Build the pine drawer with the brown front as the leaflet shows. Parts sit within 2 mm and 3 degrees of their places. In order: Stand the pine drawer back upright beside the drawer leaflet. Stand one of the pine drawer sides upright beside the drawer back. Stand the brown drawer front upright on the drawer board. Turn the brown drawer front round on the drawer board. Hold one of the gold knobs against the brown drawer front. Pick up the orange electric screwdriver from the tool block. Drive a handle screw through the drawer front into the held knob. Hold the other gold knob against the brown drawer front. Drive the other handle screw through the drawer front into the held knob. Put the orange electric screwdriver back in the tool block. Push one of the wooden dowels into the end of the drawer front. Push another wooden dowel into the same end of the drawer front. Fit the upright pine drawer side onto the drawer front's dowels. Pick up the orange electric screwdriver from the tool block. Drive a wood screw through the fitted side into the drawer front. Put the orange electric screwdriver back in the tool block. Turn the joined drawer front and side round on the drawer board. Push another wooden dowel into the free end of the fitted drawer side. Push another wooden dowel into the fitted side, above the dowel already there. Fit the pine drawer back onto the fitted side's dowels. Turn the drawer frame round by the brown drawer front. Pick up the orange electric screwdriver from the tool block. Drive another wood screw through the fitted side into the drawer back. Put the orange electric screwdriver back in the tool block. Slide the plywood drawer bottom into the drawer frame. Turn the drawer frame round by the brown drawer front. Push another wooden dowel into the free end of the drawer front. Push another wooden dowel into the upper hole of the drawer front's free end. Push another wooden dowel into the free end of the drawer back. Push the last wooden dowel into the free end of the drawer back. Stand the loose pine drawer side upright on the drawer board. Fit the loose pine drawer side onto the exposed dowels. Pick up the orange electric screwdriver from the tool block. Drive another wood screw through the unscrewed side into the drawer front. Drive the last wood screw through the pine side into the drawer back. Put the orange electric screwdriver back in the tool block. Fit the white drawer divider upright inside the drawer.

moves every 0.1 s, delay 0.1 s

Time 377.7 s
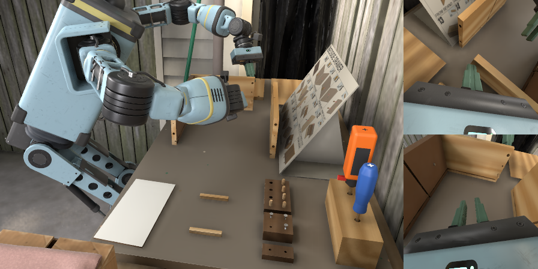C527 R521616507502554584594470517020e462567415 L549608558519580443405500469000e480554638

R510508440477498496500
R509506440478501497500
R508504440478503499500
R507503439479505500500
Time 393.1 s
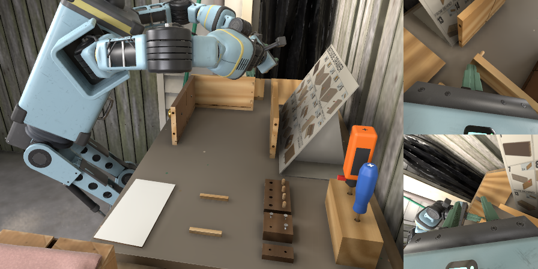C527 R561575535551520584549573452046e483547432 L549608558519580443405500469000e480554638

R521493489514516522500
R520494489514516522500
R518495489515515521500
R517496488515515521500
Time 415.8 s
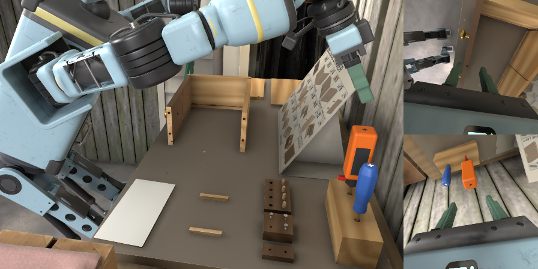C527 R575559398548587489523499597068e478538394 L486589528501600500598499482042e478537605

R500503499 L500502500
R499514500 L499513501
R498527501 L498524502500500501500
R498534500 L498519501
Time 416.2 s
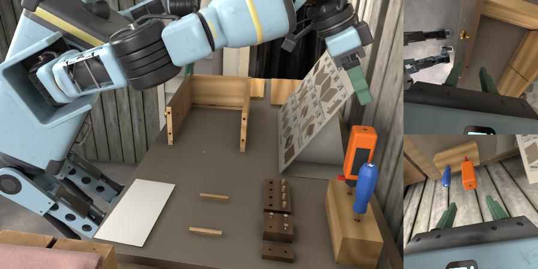C527 R575561398548587489524499597068e477539393 L486591528501600500598499482042e478538605

R498532500499500500500
R498520501 L500500500
hold
hold
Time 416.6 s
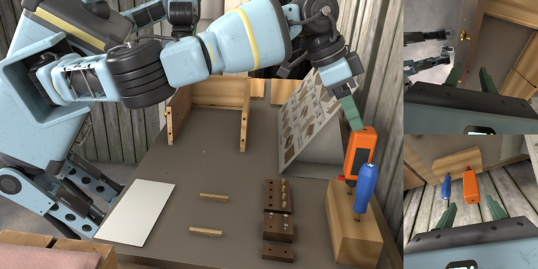C527 R574574398547587488524500597068e475545388 L485596529500600500598500482042e479541605

hold
R504514501500501499500 L496514498
R509529501500502499500e502509500 L493529497
R513536499e505510503 L495539498
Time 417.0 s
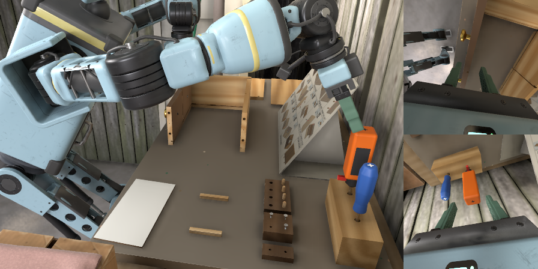C527 R574575398548587488524500597068e475546388 L485598529500600500598500482042e480542605

R516531497 L499539499
R513524497 L500530500e504513498
R509516498 L500518500
R507512499 L500508500
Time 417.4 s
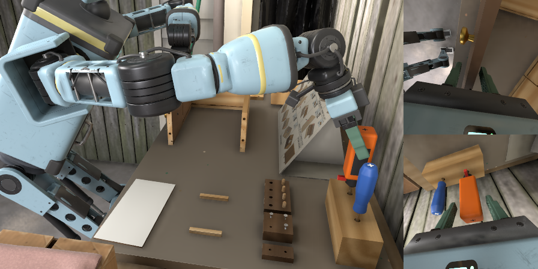C527 R580589397548587487526500597068e479551390 L484614528500600500598500482042e482549604

R506511499
R504508499 L500500500
hold
hold
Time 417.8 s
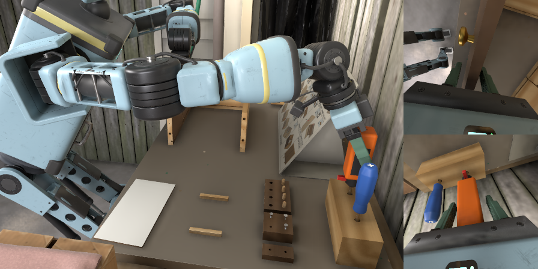C527 R582594397548587487525500597068e481553392 L484616528500600500598500482042e482550604

hold
R500500500500501500460 L500500500500500500460
R500500500500501500460 L500500500500500500460
R500500500500500500460 L500500500500500500468
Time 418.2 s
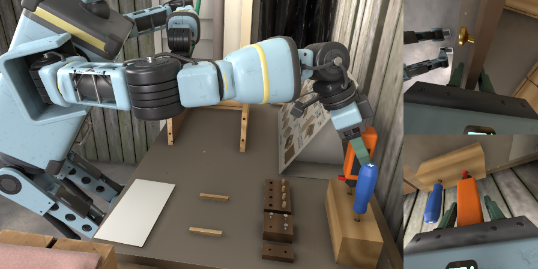C527 R582594397548587487526500596054e481553392 L484616528500600500598500482025e482550604

R500500500500499500460
R499500499500500500490
R500500499500500500490
R500494499500500500490 L500494499500499500500
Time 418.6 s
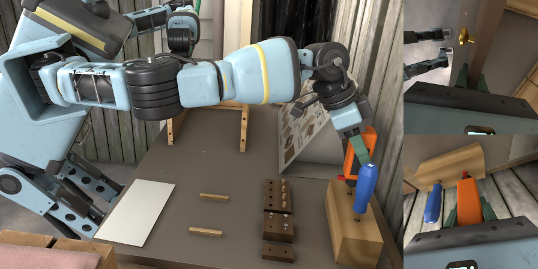C527 R582594397548587487526500597042e480553392 L483616528500600500598500482015e482550604

R500483499 L500483498500497500500
R499473500 L499479495500493499500
R498469500 L499485492500489497500
R499470500 L498489490500487496500
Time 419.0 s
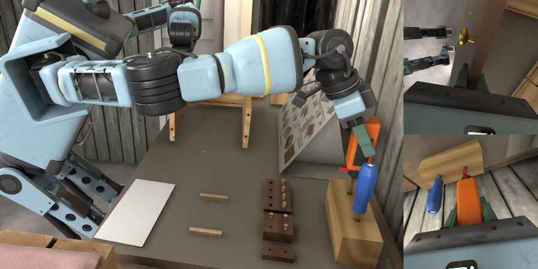C527 R583586397548587488526499597042e481551393 L483611527497600500599503490015e482548603

R499471499 L499493490500487497500
R499472500 L499495490500487497500
R499472500 L499498490501487497500
R499478500 L500497490501487496500
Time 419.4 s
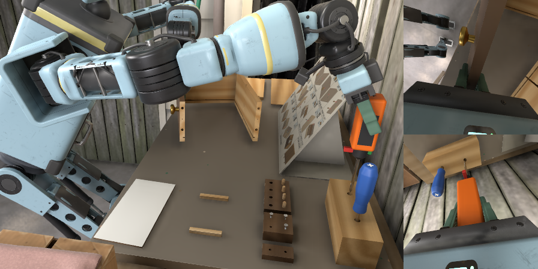C527 R582574396548587488526500597042e482546395 L482610522497600499599503511015e484547600

R500489500 L501497491502487495500e502490488
Re500495502 L501497491502487495500e502491487
L502497490502487496500e503493488
L503496490501487497500e502492488
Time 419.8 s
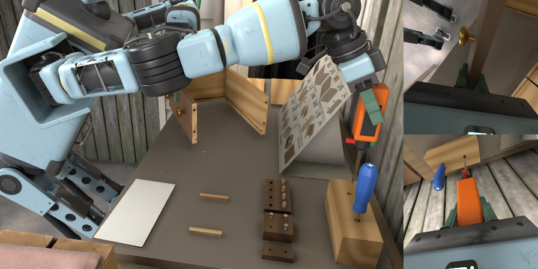C527 R583571396548587487526500597042e482544398 L482610518499600500595501531015e485545595

R499499500 L503497491501487497500e502494489
L504497491502487497500e502494489
R499498500 L505496491502487497500e502494488
L505497491502487497500e501491488
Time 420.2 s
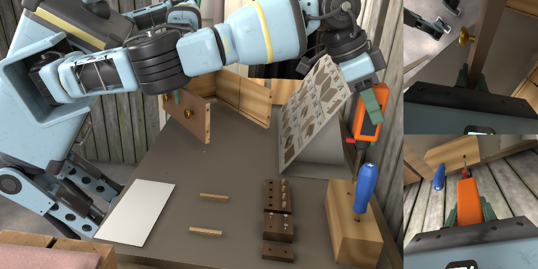C527 R583571396548587487526500597042e482543398 L484610514500600499586501551015e486544591

L505497492502486497500e501492489
L506497493503486498500e501493489
L507496492503487498500e501493489
L507497493503487498500e501494490
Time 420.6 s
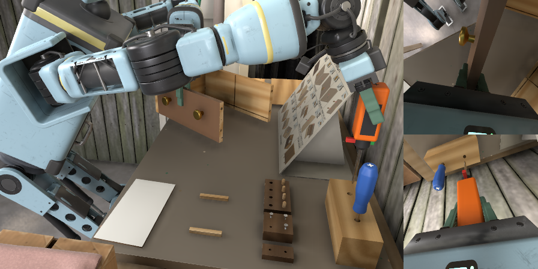C527 R583571396548587487526500597042e482543397 L486610510500600499573500568015e487543587

L507497493503487498500e501495491
L508497494503487498500e500493491
L509497494503487498500e500493492
L509496495503486498500e500493491
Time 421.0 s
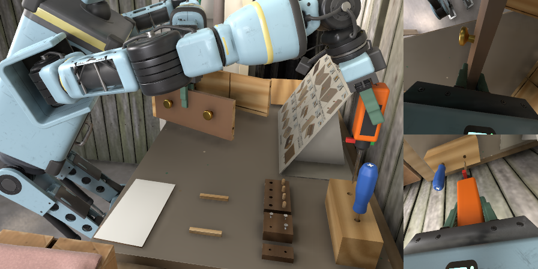C527 R583571396548587488526500597042e482543398 L490610507500600500558500582015e487543583

L509497495503486499500e500494492
L510497496503487499500e500495492
L510497496503487499500e500496493
L510497497503486499500e499494495
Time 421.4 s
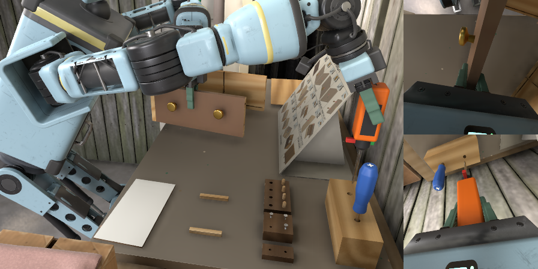C527 R583571396548587488526500597042e482543397 L494610504501600499539500592015e488542581

L510497498503486500500e499494494
L511496499504487500500e499494494
L511496499504487500500e500497493
L511497499504487499500e500498494
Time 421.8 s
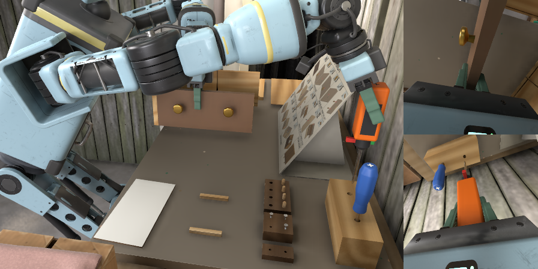C527 R583570396548587488526500597042e482543398 L499610503500600500518500598015e488542579

L511497499503486500500e499496496
L511497501503486500500e499496496
L511497502503487500500e499496497
L511497502504487501500e499497496
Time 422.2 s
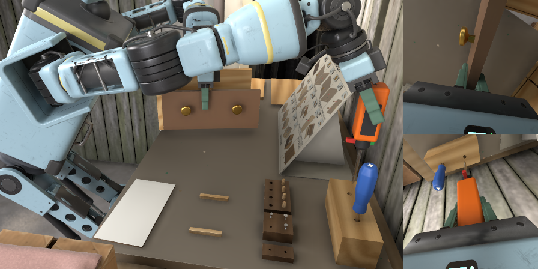C527 R583571396548587488526500597042e482543398 L504610503501600500496500600015e488542577

L512497502503486501500e499497497
L512497503503486501500e499498498
L511496504503487501500e498496500
L510497506504487502500e498497500
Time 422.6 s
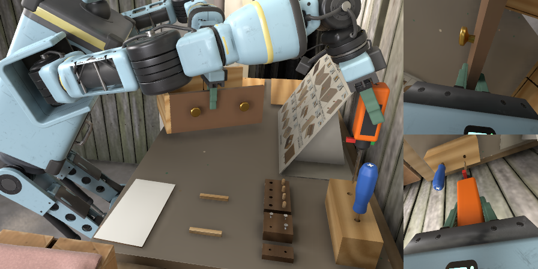C527 R583571396548587488526500597042e482543397 L510610504500600500475501597015e488542577

L511496505503486501500e499498498
L511497506503486501500e498497501
L511497507503486501500e498497501
L511497508503487502500e498497501
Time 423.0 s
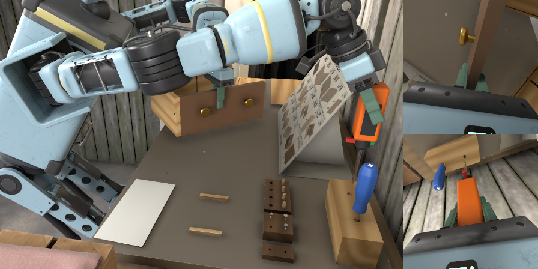C527 R583570396548587488526500597042e482543398 L515610506501600500455501589015e488541577

L510497508503487503500e498498501
L510496508503487502500e498498502
L509497508503486502500e498499503
L509497509502486502500e498498503
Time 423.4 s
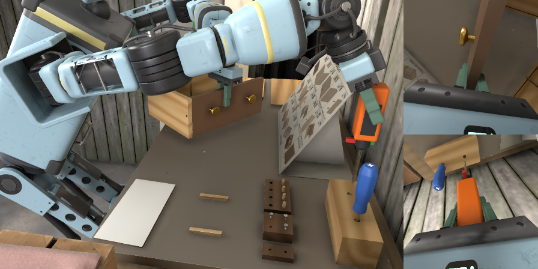C527 R583571396548587488526500597042e482543398 L520610509501600500437500578015e488541578

L508497510502486503500e498499504
L509496511502487503500e498499504
L508497511502487503500e498498503
L507497511502486503500e497498505
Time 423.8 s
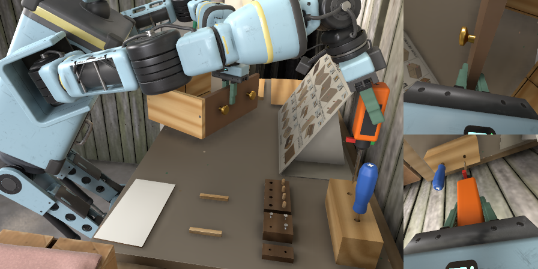C527 R583571396548587488526500597042e482543397 L524610513500600500422500563015e487541579

L507496511502486503500e497498505
L506497512502487503500e497498506
L506497513501487503500e497498507
L505497513501486503500
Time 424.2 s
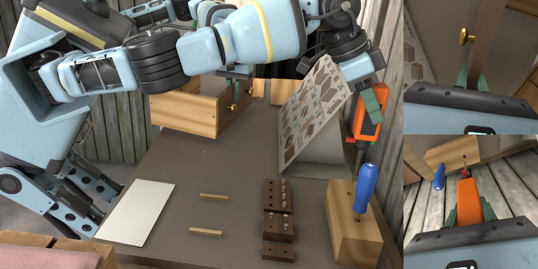C527 R583570396548587488526500597042e482543397 L527610518500600500411500545015e487540582

L505496514501486503500
L503496510501490503500
L500497505500496503500
L498497501500499503500
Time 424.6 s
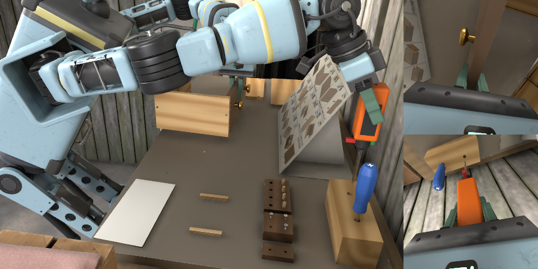C527 R583571396548587488526500597042e482543397 L530610523500600501404500528015e486540584

hold
hold
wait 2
L497497501
L496497501
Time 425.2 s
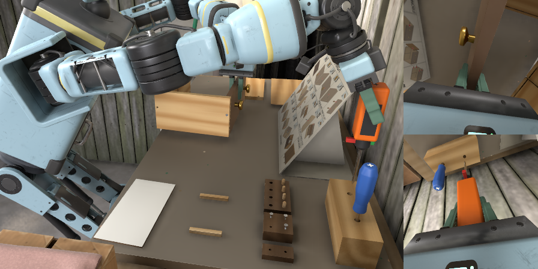C527 R583571396548587488526500597042e482543397 L530610523500600500404500528015e486540585

L497496501
hold
hold
hold
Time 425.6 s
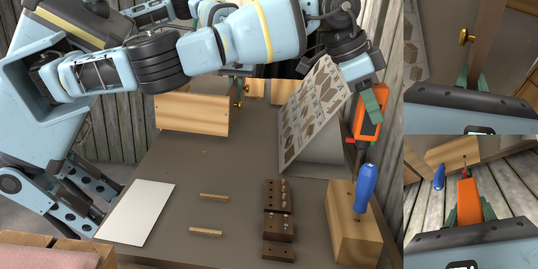C527 R583571396548587488526500597042e482543397 L529610523500600500404500528015e486540585

L500497506500494503500
L502497512500488503500
L502497515500485503500
L501497515500486503500
